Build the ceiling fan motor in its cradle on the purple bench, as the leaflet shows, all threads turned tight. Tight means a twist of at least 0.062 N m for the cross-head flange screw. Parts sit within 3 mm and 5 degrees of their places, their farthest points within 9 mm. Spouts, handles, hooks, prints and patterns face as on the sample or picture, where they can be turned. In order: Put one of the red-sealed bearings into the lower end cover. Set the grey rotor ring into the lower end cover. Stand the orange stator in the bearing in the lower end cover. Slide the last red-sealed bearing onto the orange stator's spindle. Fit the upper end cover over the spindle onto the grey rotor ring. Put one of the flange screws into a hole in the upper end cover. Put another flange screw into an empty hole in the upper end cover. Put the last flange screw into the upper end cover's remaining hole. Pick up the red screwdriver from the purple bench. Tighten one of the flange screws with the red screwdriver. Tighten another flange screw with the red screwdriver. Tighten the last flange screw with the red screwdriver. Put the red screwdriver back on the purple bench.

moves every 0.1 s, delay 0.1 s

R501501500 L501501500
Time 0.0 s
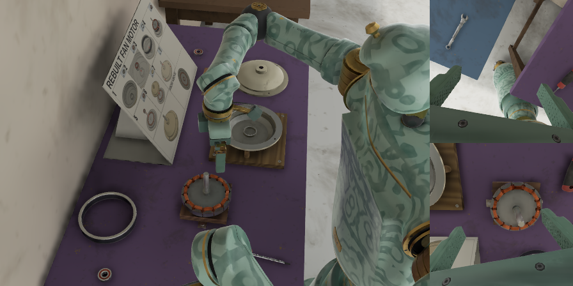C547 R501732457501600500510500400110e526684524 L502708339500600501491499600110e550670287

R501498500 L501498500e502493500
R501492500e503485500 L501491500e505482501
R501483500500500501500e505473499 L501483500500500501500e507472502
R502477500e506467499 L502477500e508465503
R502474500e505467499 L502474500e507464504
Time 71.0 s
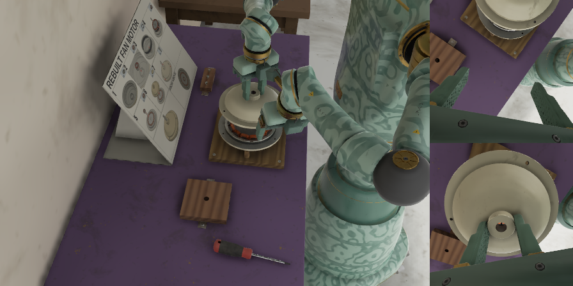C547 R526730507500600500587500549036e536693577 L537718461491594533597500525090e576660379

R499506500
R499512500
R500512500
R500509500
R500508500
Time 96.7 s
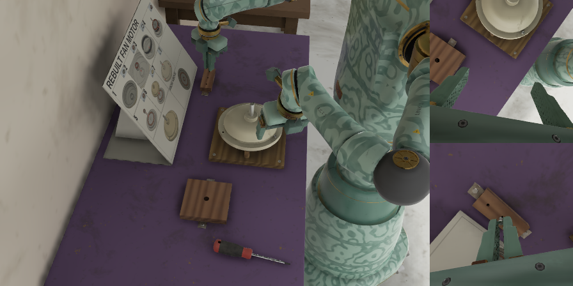C547 R495760574500600500574500433008e558707608 L537718461491594533597500525090e576661379

R506486448500506500500
R506487448499506500500
R506488449499506499500
R506488449500506499500
R505489449500506500500e483496466
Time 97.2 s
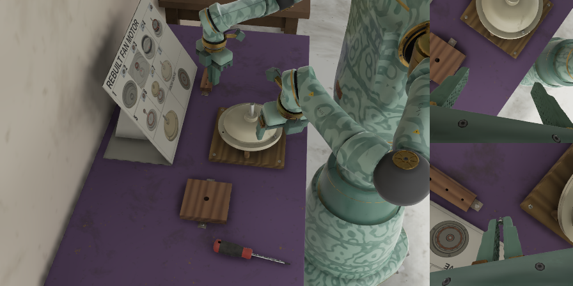C547 R499752546500600500566500425008e549707594 L537718461491594533597500525090e576661379

R505490448500506500500e486496464
R506491448499506500500e487494462
R506493448499506500500e489493461
R506500449500506500500e493495458
R506506452500505500500
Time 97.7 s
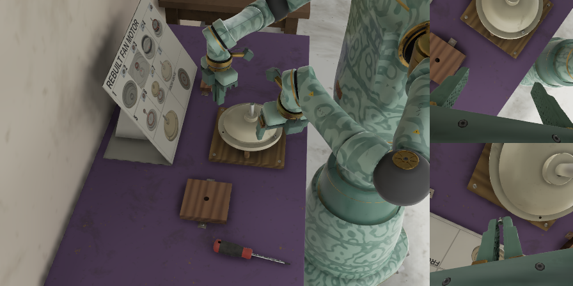C547 R503745515500600500556500417008e542704574 L537718461491594533597500525090e576661379

R504514465499504501500
R502519480499503501500
R501514493
hold
hold
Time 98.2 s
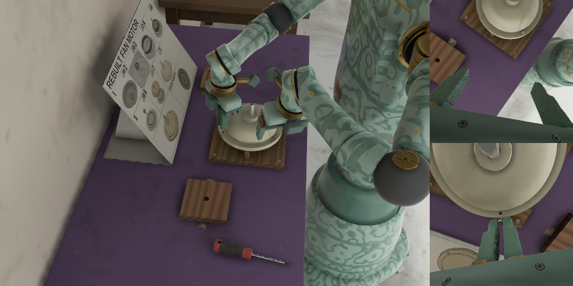C547 R505751499500600500550500413008e543705559 L537718461491594533597500525090e576661379

hold
hold
R500508500500501500500
R499514500
R500514500
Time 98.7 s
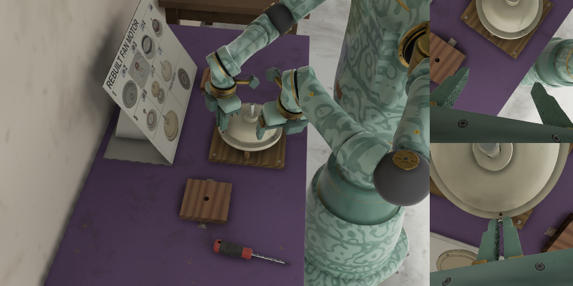C547 R505753499500600500549500413008e544705559 L537718461491594533597500525090e576661379

R500511500
R500509500
R500508500
R500505500
R500504500
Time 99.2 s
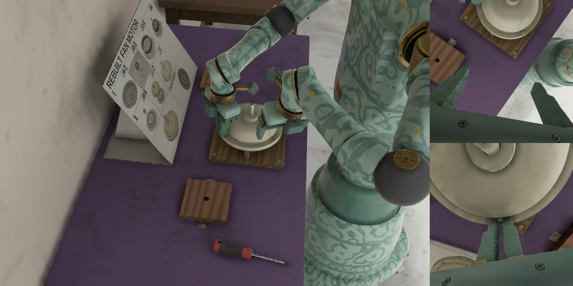C547 R504758499500600500549500413008e545707559 L537718461491594533597500525090e576661379

hold
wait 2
R501503500500500500514 L496507492499495498462
R501502500500499500500 L492515481497490496500
R501494500499496500500 L487522471496484493500
R501484500498491500500 L484526464495479492500
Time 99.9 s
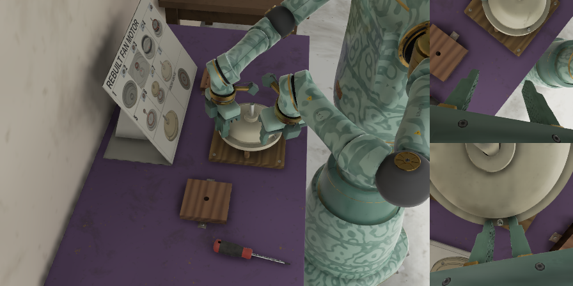C547 R505758499500600500550500413021e545707559 L536720458491594532595499530063e577661378

R502476501495480501500 L483529460494477493500
R503470503493468502500 L483530459493477493500
R505468504492462503500 L483529459493477494500
R506467505491459504500 L483530459493476494500
R506467505491459505500e498497517 L483531459493476495500
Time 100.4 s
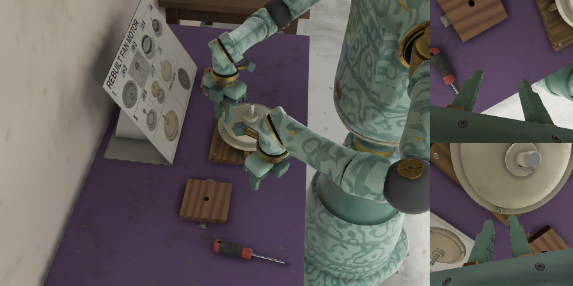C547 R506744500499599489582495444022e543705566 L526736435496598518572490569052e580664377

R506466505491460507500e498497515 L482531460492476496500
R506467505491460508500e498496514 L483532461492476497500
R506467505491460510500e498495513 L485532464492477497500
R506466506491461511500e498496512 L488528473494481498500
R506467506491462512500e498497510 L493523483495487500500
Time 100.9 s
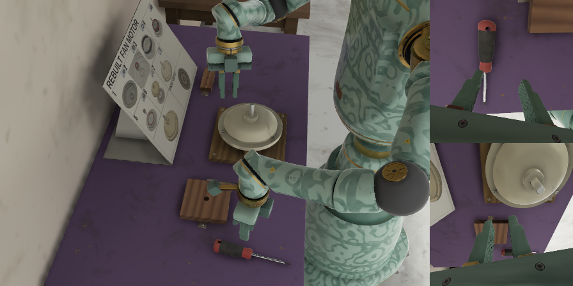C547 R509725503501596471598505517022e542703575 L518753414500600504534496594052e576668380

R507467506490462514500e499497508 L497513493497493501500
R507466506490462516500e499497507 L499504498
R507467506491463517500e499496505
R507467506491465518500e498496503 L500501501500500500500
R507467506490465519500
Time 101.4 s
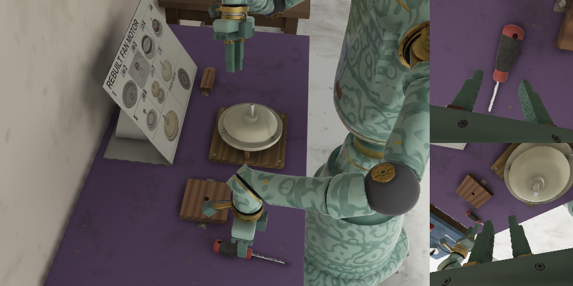C547 R512706506502589455558536573022e541702579 L516759409500600500521500598052e574671381

R507469506491467520500e496493507
R506478506493474517500e497494507 L500500500
R506487505494481512500
R503495502497489507500
hold
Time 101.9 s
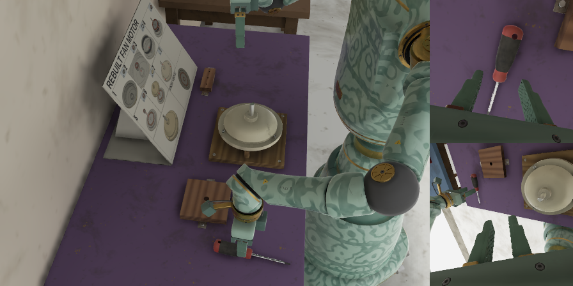C547 R515692509502582443503557582022e541701582 L516759409500600500521500598052e574671381

R500501500
hold
hold
hold
L502509500500503500500
L504517500500505500500
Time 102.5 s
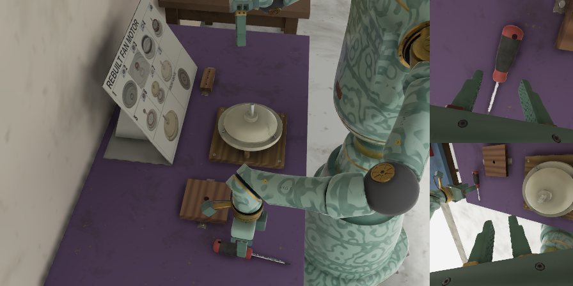C547 R515691509503581441496559581022e541701582 L516759409500600500521500598052e574671381

L503520500
L501519500
L501519500
L501517500
L501511500
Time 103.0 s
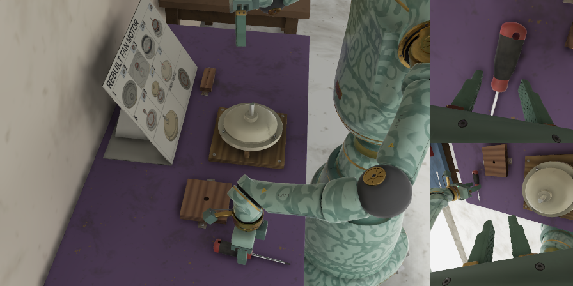C547 R515691509503581441496559581022e541701582 L517769409500600500525500597052e572675383

hold
hold
hold
hold
L500501500500500500460
L500501500500500500460
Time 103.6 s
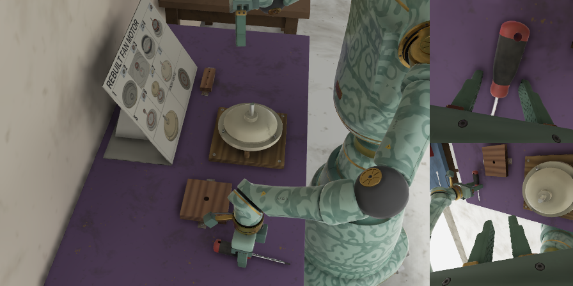C547 R515691509503581441496559581022e541701582 L517771409500600500525500597052e572676384

L500501500500500500469
hold
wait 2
R501501500500500500538 L501490503501502500500
L501480509504505500500e504487494
L501472522508511501500
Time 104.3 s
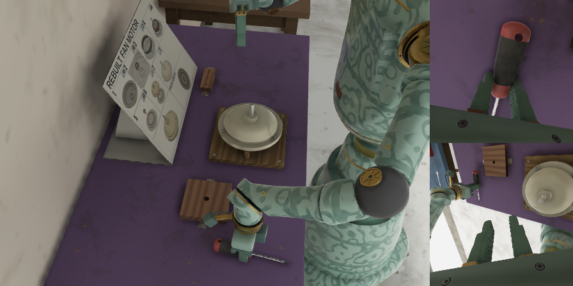C547 R515691509503581441496559581037e541701582 L517769409500600500526500596024e572676383

L501469536511516501500
L501468544512518502500
L500469547513519503500
L501471548513519504500
L501471550514519505500
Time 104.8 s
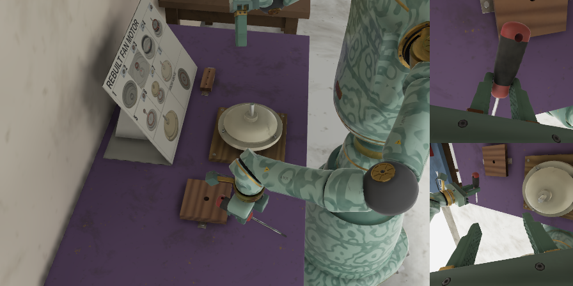C547 R515691509503581441496559581060e541701582 L517753428499598520553484583024e573670381

L501471550514518506500
L501472549513517507500
L501472549513517508500e490497506
L501471549514517508500
L501471549514517509500
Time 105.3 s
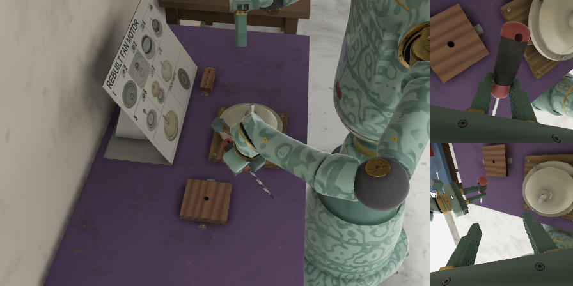C547 R516691509503581441496559581060e541701582 L516738453497591541578476558024e569669384

L501471549513516510500
L501471548513515511500
L501471548513515512500
L501471548513514513500
L501472546513513513500
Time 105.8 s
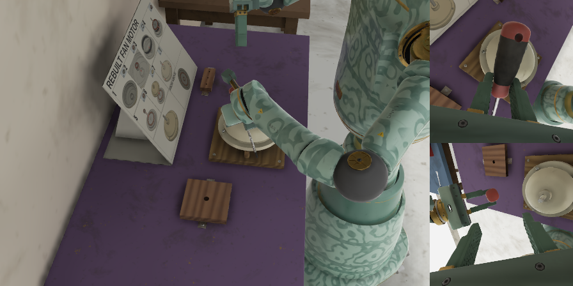C547 R516691509503581442496559581060e541701582 L516720482497577564596485523024e562672389

L501477537511510511500e488503513
L501484526508507508500
L501491514504504504500
hold
hold
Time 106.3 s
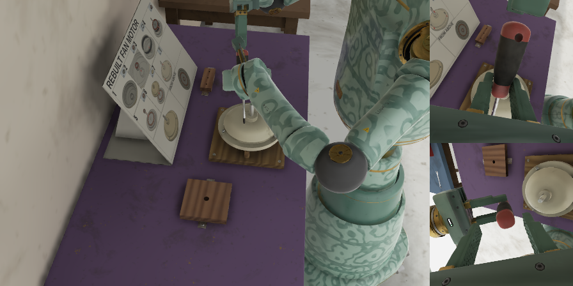C547 R516691509503581441496559581060e541701582 L516709500497565576600500504024e556674396

hold
hold
R501508498499500500500
R502516495
R503520491499500499500
R502520487
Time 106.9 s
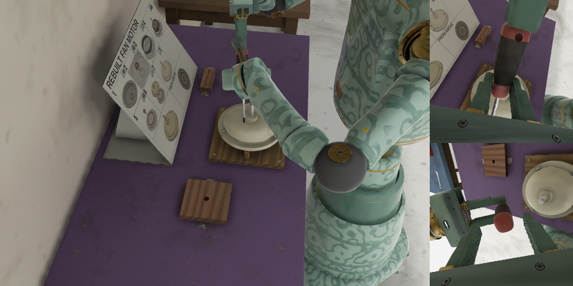C547 R516695508503581441496559580060e543704580 L516709500497565576600500505024e556674396

R501520486
R501518487
R501510493e505508489
hold
R500501500
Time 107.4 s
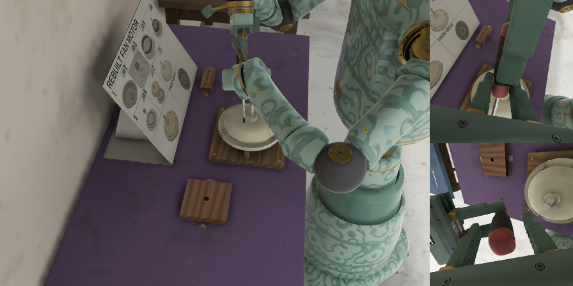C547 R516703502504580440496560580060e548711573 L516709499497565576600500505024e556674396

hold
hold
R501501500500500500460
R501501500500500500460
R501501500500500501460
R501501500500500501474
